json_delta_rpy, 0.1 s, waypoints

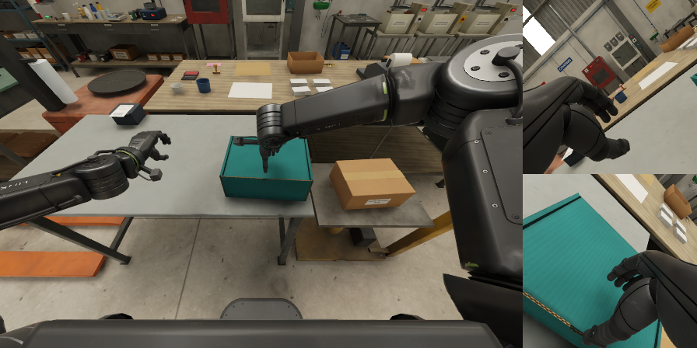R 520 -12 178, -10 1 -99, 99 -5 -10, 66, tips 12 0 105, 18 78 105, 3 79 105, -10 79 102, -23 80 90. L 527 292 221, 57 -5 -82, -82 0 -57, 31, tips 13 -17 105, 20 -61 105, 5 -60 106, -8 -34 55, -18 -32 50. Base. Head 0 50. Camera 131 2 577, 64 0 -77, 0 -100 0

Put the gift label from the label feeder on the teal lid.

{"right": {"position": {"x": 3.1, "y": -43.1, "z": 24.3}, "rotation": {"roll": -0.1, "pitch": 0.3, "yaw": -0.5}, "grip": 0.81, "thumb": {"thumb_x": 0.1, "thumb_y": 0.3, "thumb_z": 0.0}, "index": {"index_x": -0.1, "index_y": -0.1, "index_z": 0.0}, "middle": {"middle_x": 0.2, "middle_y": -0.7, "middle_z": 0.5}, "ring": {"ring_x": 0.0, "ring_y": 0.2, "ring_z": 0.0}, "little": {"little_x": 0.2, "little_y": -0.4, "little_z": 0.1}}, "left": {"position": {"x": -0.3, "y": -0.9, "z": 0.0}, "rotation": {"roll": 0.0, "pitch": 0.2, "yaw": 0.4}, "thumb": {"thumb_x": 0.0, "thumb_y": -0.1, "thumb_z": 0.0}, "index": {"index_x": 0.3, "index_y": -0.5, "index_z": 0.3}, "middle": {"middle_x": -0.1, "middle_y": 0.5, "middle_z": -1.0}, "ring": {"ring_x": 0.0, "ring_y": 0.0, "ring_z": 0.1}, "little": {"little_x": 0.1, "little_y": 0.0, "little_z": 0.0}}, "base": {"forward": -0.2, "left": 0.0, "turn_left": 0.0}, "head": {"pan": 0.1, "tilt": 0.1}}
